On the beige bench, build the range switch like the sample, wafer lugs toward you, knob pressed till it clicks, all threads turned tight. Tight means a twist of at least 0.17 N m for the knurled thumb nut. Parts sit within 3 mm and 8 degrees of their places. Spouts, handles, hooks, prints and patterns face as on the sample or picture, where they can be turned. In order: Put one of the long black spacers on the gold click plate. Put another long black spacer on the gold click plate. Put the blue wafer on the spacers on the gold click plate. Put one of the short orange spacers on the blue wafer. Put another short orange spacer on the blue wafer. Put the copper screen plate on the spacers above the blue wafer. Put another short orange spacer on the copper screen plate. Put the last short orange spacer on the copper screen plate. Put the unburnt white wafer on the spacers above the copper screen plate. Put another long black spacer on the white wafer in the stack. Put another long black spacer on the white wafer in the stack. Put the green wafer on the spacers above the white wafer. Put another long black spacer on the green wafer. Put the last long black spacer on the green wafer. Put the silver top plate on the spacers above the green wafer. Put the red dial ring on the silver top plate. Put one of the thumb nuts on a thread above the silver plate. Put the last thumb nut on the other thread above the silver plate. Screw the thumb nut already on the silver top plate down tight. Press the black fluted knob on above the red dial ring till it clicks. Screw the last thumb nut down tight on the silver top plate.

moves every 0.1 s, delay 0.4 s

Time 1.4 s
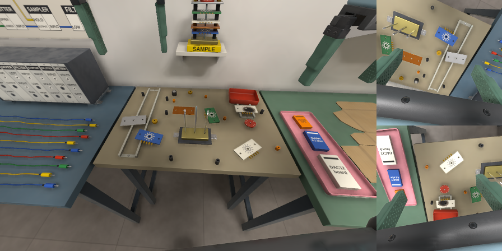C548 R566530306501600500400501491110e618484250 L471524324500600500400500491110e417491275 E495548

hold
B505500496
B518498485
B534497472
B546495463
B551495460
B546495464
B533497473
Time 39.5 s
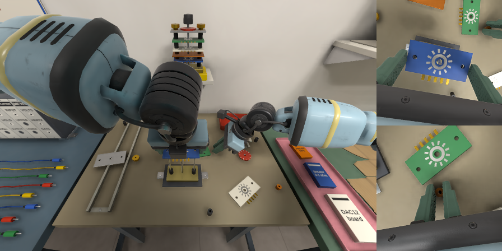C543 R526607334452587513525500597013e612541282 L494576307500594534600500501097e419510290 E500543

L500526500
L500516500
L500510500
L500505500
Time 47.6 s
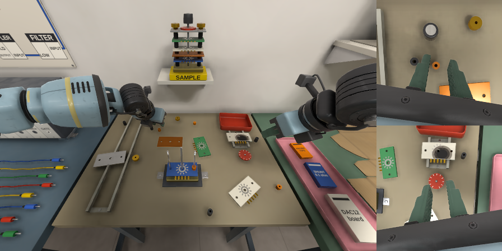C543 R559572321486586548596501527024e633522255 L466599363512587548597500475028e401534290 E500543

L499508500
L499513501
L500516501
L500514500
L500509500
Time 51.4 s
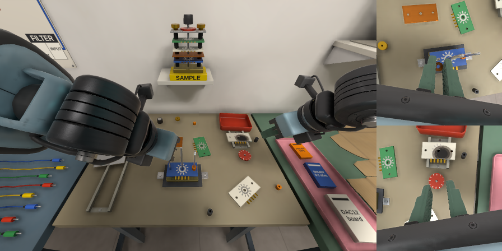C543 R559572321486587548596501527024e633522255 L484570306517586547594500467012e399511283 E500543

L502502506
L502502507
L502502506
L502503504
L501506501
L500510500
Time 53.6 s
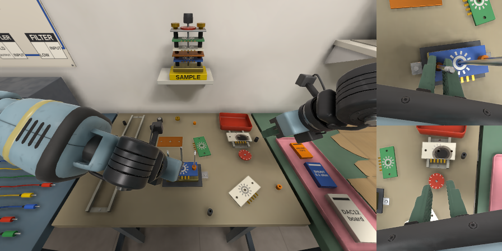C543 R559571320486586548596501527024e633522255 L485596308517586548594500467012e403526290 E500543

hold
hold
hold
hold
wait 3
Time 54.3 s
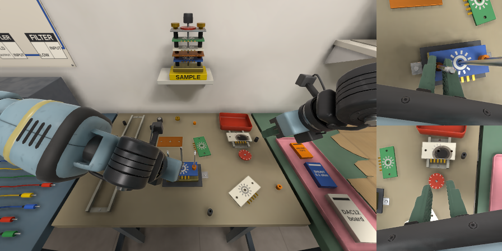C543 R559571320486586548596501527024e633521255 L485596308517586547594500467012e403526290 E500543

hold
hold
hold
hold
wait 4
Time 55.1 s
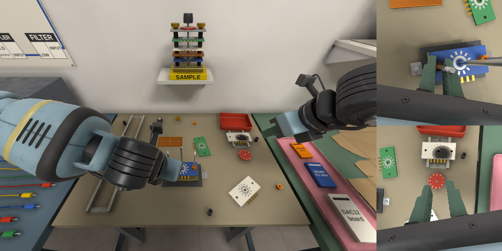C543 R559571320486586548596501527024e633521255 L485596308517586547594500467012e403526290 E500543

hold
hold
hold
L500500500500500500512
hold
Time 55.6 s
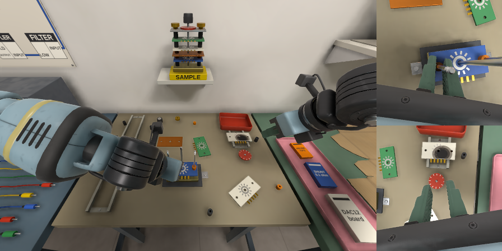C543 R559571320486586548596501527024e633521255 L485596308517586547594500467012e403526290 E500543

hold
hold
L500499499
L498497495
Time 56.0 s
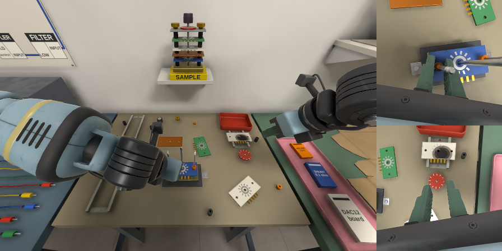C543 R559571320486586548596501527024e633522255 L485596308517586547594500467024e403526290 E500543

L496492492500499500540
L492483495499497500540e494487494
L490476503497494501540e492481492
L491477523495491501540e497485494
L495484542494489502540e502491499
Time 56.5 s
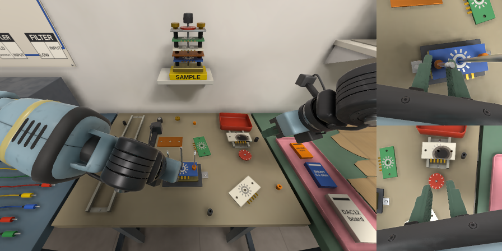C543 R559571320486586548596501527024e633521255 L484595307517586547594500467024e402526289 E500543

L498486552494489501536e509495503
L502483571497484499500e515499507
L506503504499499500488 B500500500
hold
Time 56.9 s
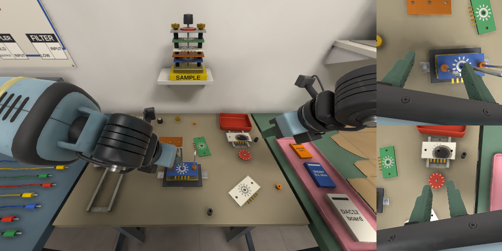C543 R559572321486586549596500527024e633522256 L480587312510591541597501475087e401520288 E500543

hold
hold
hold
L500501504
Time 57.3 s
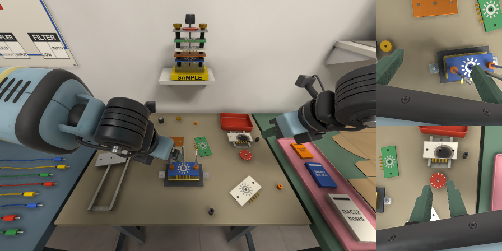C543 R559572320486587548596501527024e633522255 L479587311510592538595503468092e399520286 E500543

L500501503
L499501502
R500501501 L499500501
L499500501500498500483
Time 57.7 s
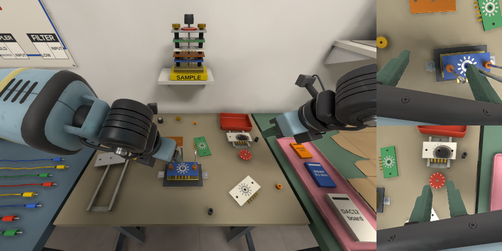C543 R559572321486586548596500527024e633522255 L479587312509592538596502471089e400520287 E500543

hold
hold
hold
hold
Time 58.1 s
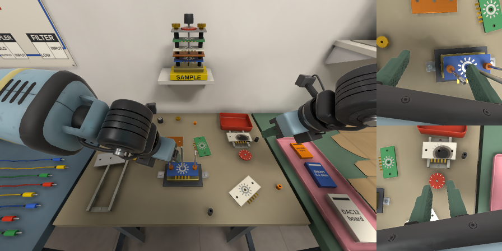C543 R559572321486586548596501527024e633522255 L479587312509592538596502473089e400520286 E500543

hold
L500494499
L500485499
L500472500e498483493
L500463502e498479491
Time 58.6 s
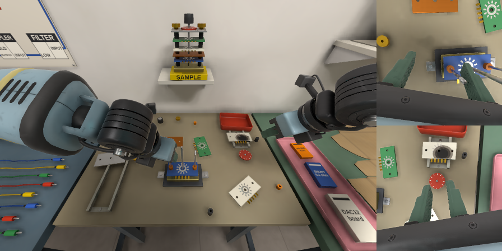C543 R559572321486586548596501527024e633522255 L479587312508592538596502474072e400520287 E500543

L500462512e498482492
L500469525500500500538
L500487540500498500500
L501507549499495500500
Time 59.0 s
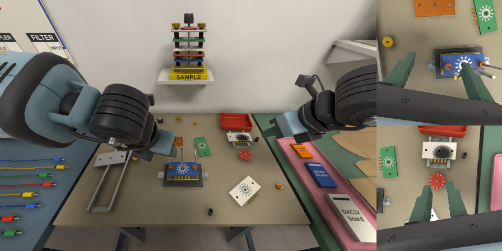C543 R559572321486586548596501527024e633522255 L479578312509592539596502474072e399516285 E500543

L501526548498491499500
L502536542498487499500e521519516
L502544532497486499500e521520515
L503546525498488499500
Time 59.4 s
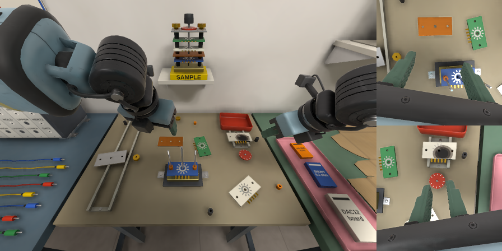C543 R559572321486586548596500527024e633522255 L479570327507592538597502477072e402514285 E500543

L502546516499492500500
L501543509500495500500
L500532504
L500521501
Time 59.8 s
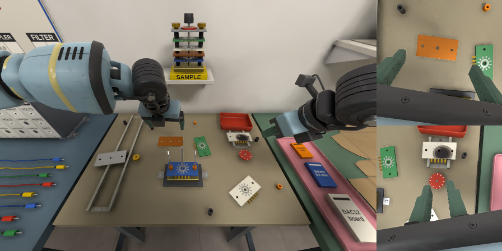C543 R559572321486586548596500527024e633522255 L480587342502594535600500495110e410523292 E500543

L500510499500500500500
hold
hold
L500503500
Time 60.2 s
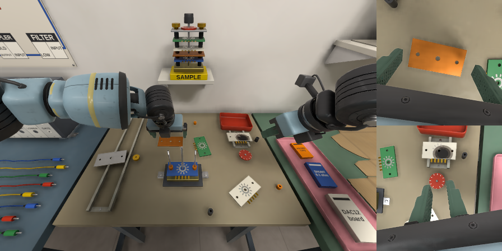C543 R559572321486586548596500527024e633522255 L480600344500594535600500500110e412530294 E500543

L500507501
L500511501
L500513501
L499512500
L500508500
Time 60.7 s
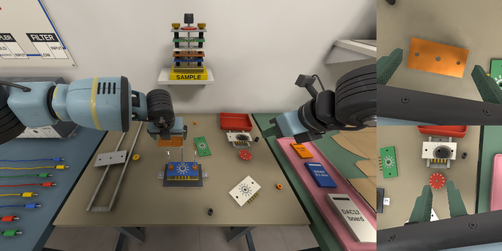C543 R559572321486586548596501527024e633522255 L480603344500594534600500500110e413532294 E500543

L500504500
hold
hold
L500501500500500500460
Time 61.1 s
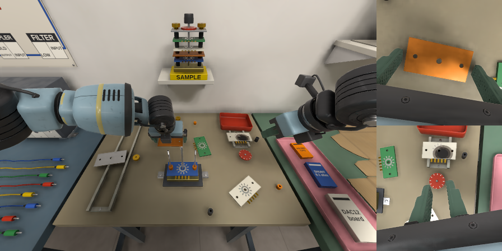C543 R559572321486586548596501527024e633522255 L480608344500594534600500500110e413535295 E500543

L500501500500500500460
L500501500500500500460
L500501500500500500490
L500501500500500500490
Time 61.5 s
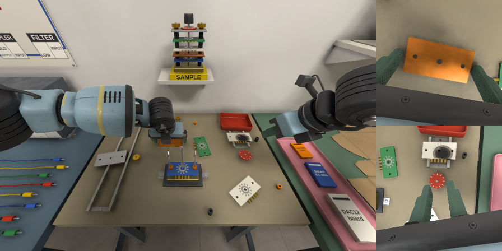C543 R559572321486586548596501527024e633522255 L480608345500594535600501500104e413535295 E500543

L500501500500500500490
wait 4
R502503497500496500504 L500496500e499494499
R504508492500490500500 L500489500
R507515485499481500500 L501475498
R509521479499473500500 L502464495
R511524475500467500500 L504457488
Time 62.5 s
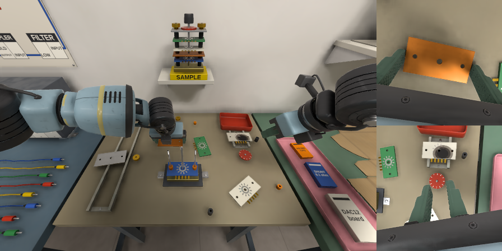C543 R560572320485586548596500529028e634522254 L480608344500594534600501500103e413534295 E500543

R513526473500465500500 L506456480
R513526472499465500500 L508457474e499472493
R513527472499465500500 L509460471e500471492
R512528474500467500500 L510461468
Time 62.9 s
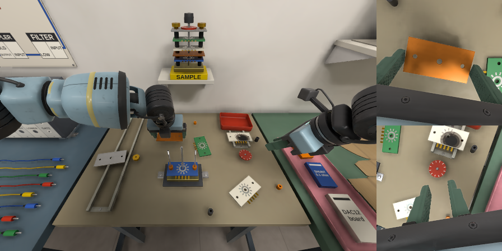C543 R563580312469587539579500561028e640531243 L481594342500594535600500500103e412527293 E500543

R511527477500472500500 L511464466
R507522485500483500500 L512468463
R503516494499493500500 L513472460
R501509499 L514478456499499500500
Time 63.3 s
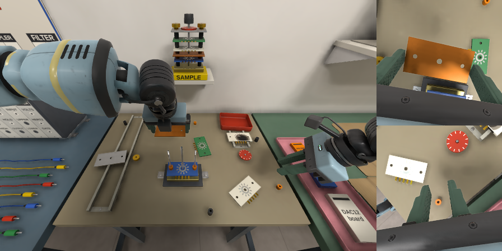C543 R568590302455587522545501589028e644538234 L484579332500594535600500500103e411518291 E500543

R500503500500499500500 L514485455
R500500500 L513495460e512485496
L511504467
L506510480
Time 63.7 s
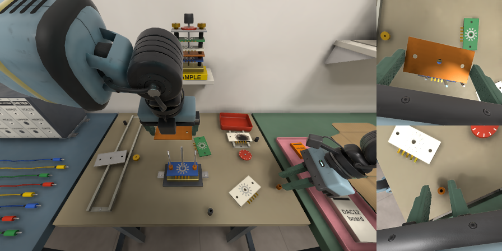C543 R571599297451586512525501597028e645541231 L490565313500594535600500501103e414507287 E500543

L502511493
L500507499
hold
hold
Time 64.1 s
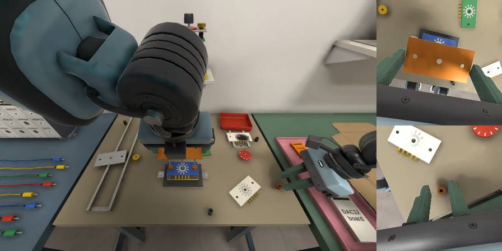C543 R570599297451586512525501597028e644541231 L494565299499594534600500501103e419503287 E500543

hold
R499504500 L500500504
R499508499 L500501509
R499513499 L500501515
R499516499 L500500518501500500500
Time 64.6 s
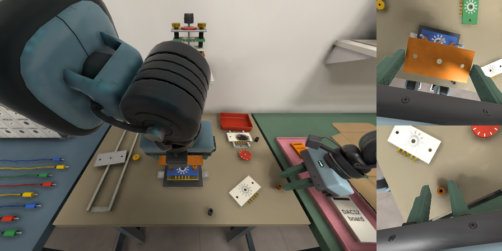C543 R570599297451586512525501597028e645541231 L494567298499594534600500501103e419504287 E500543

R499514499 L500500516
R500509499500500499472 L500501511
R500504500 L500503505
L500507501
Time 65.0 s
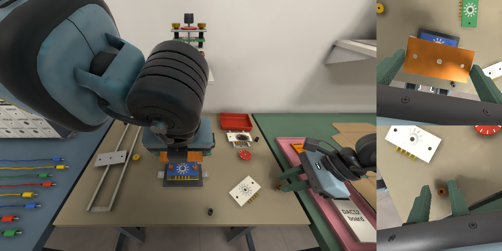C543 R570603297451586512525501597028e644542232 L494567303499594534600500501103e419506288 E500543

R500501500 L500511500
L500514500
L500516499
L500520499
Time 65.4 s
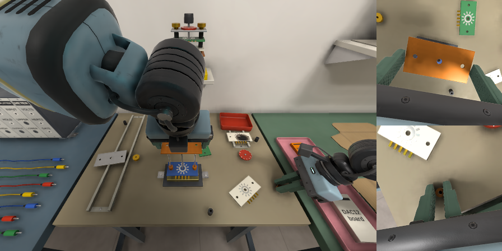C543 R570606296452587512525500597013e644542232 L494568307499594535600500501103e419507289 E500543

L500529500e504513506
L500536500e505515507
L501535500e505516507
L501529499e504515506
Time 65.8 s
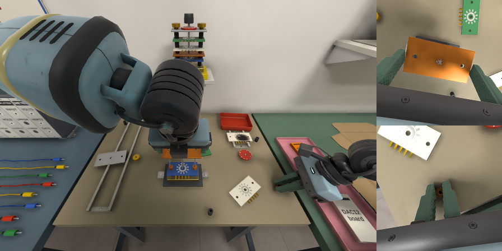C543 R570606296452587512525500597012e644542232 L494574307499594535600500501103e419510290 E500543

Re500497500 L500520500e502511504
L500512500e502506502
L500505500
hold
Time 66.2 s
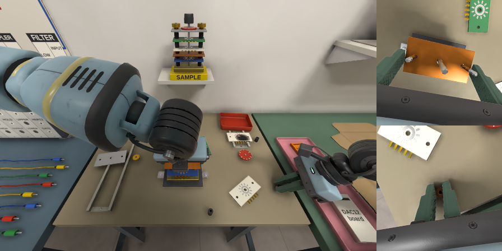C543 R570606296452587512525500597012e644542232 L495589307499594535600500501103e422517293 E500543

hold
hold
hold
L500501500500500500510
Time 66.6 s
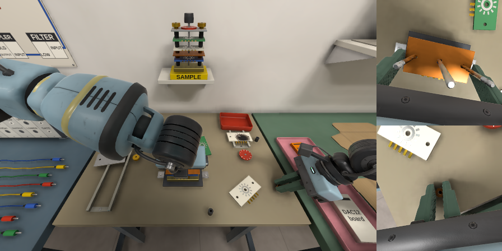C543 R570606296452587512525500597012e644541232 L494594307499594535600500501103e422519294 E500543

hold
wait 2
R500498500 L500496500
R500492500 L500490499
R494483501501502500500 L500480501501502499500
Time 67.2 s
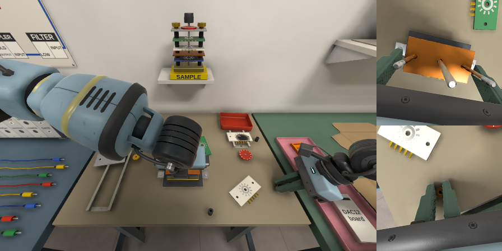C543 R570606296452587512525500597012e644541232 L494594307499594535600500501110e422519294 E500543

R485475502501504500500 L500469507502505499500
R473472503500506500500e495488516 L500465519504509499500
R462473505500509500500e492482527 L500469533506513499500
R456475506500511501500e487479535 L499476542507516499460
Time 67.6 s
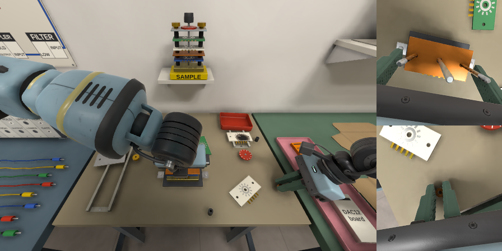C543 R569602296452587513526500597012e644541232 L494590307500594535600500500110e421517293 E500543

R454476505500512501500e482476539 L499481544507517498460
R453476505501512500500e478475542 L501488544508518497460
R453476505501512500500e473474543 L501499543508518497460
R454476505500512501500e468472541 L500513542507517497460
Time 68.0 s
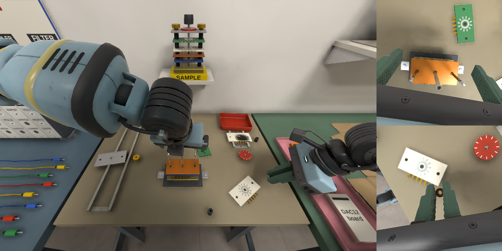C543 R554591298454587518537500593012e641535243 L494577319508591541598499482104e415513290 E500543

R454476505500512501500e464470539 L501526540507516497467
R454476505500512501500e459470536 L501537537507515496500
R454476505500512501500e454471533 L501542535506515496500
R456478506500511501500e455472527 L502542535505514496500
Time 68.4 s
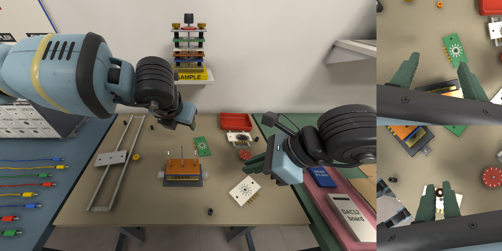C543 R535581300458587526553500585012e629523261 L495576338523585546590499457047e409519290 E500543

R460482507500509500500 L506539535505513497500
R469490507500507500500 L512533534504510497500
R481499508 L519523533503507498500
R491503507 L521513527
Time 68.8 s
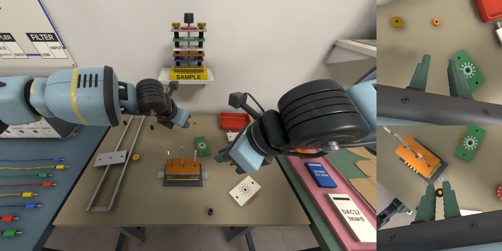C543 R517572302462587532565500576012e616513272 L495590351536581547580499440028e407529292 E500543

L518507517501501499500
L511502509
hold
hold
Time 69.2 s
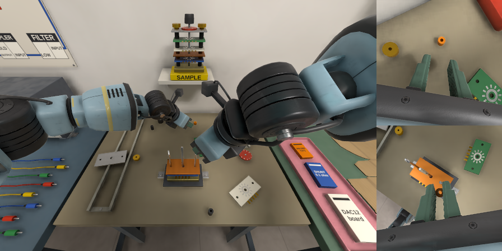C543 R506569305465587535571500570012e601506280 L500602366545577546571500430028e415542295 E500543

hold
hold
hold
R501500501
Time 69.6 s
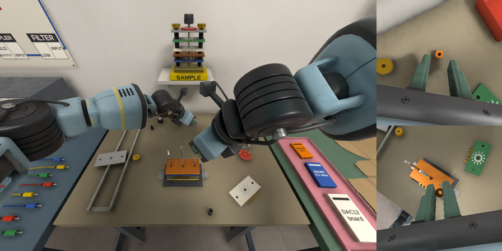C543 R506569306465587535571500570012e600507281 L504603370545576546571500430028e421545297 E500543

hold
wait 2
R497501502 L503502502
R495501504 L505504505
R495501505 L507507508
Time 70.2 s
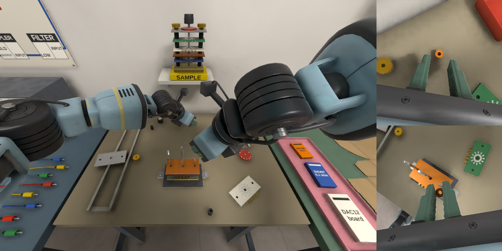C543 R506569306465587535571500570012e600507281 L504603370545576546571500430028e421545297 E500543

R495502505 L508508510
R497505503 L508507508
R499508501 L505505505500500500472
R500512500 L502502503
R500517500e498507504 L501501501
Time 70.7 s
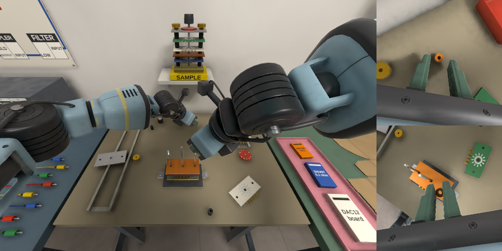C543 R504570308465587535571500570012e598508282 L506605372545576546571500430028e426547298 E500543

R500526500e497510506
R500534499e496516509
R500534500e497517509
R500528500e497516508 Le500497500
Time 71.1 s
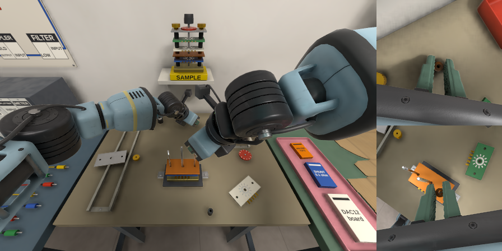C543 R504574308465587535571500570012e597510284 L508607374545576546571500430013e428549298 E500543

R500520499e498513506
R500512500e500506503
R500506500
hold
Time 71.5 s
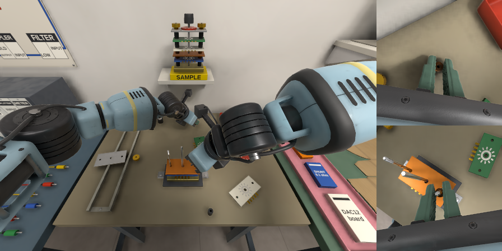C543 R504587308465587535571500570012e595516287 L508606374546576546571500430013e428548298 E500543

R500501500500500500500
hold
hold
hold
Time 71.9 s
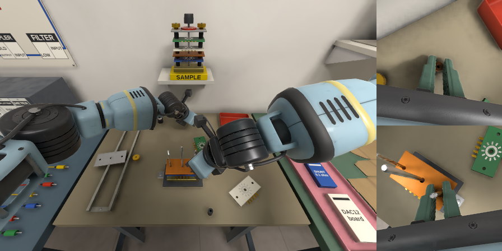C543 R504591308465587535571500570012e595518288 L508606374545576546571500430013e428548298 E500543

hold
hold
L500501501
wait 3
R500501500500500500512
hold
hold
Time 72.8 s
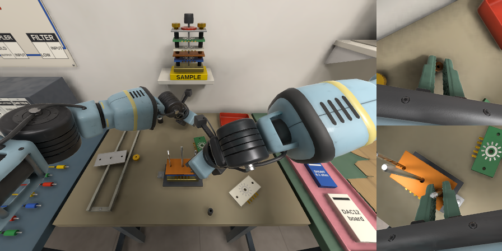C543 R504591308465587535571500570012e595518288 L508606375546576546571500430013e428548298 E500543

hold
R502498498 L500497500
R505495495 L499491500
R514491489499500500540 L492488492
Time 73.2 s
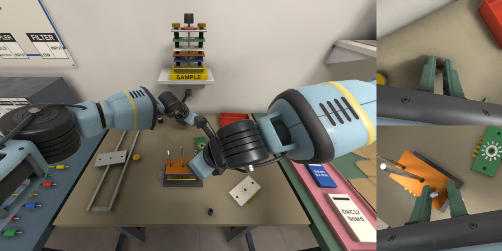C543 R504592308465587535571500570024e595519288 L508606375546576546571500430013e428548298 E500543

R525488483498501498540 L479491479
R536493481495503495540e527490481 L469493468
R545503483492505492540e530492479 L466491462500498500500
R552513487490507490540e529500480 L470484459499495500500
R555517489488508490536e528506480 L478474459499491500500
